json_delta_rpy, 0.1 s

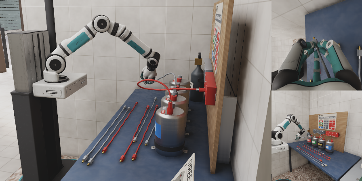R 532 435 139, -29 57 -77, 34 -69 -64, 17, tips 0 -17 146, 15 -5 146, 9 13 146, -10 13 146, -15 -5 146. Base. Camera 867 -1380 635, -21 93 -29, 97 23 0

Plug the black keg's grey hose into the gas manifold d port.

{"arm": {"position": {"x": -2.8, "y": 4.9, "z": 0.3}}}
